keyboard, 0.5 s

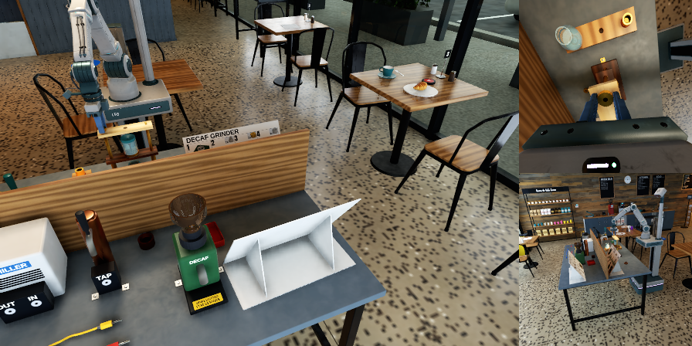R -624 635 1197, 0 100 0, -18 0 98, 28. Base. Camera 949, 0 58 81, 100 1 0

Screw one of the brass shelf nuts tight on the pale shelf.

> s1 e57 x27
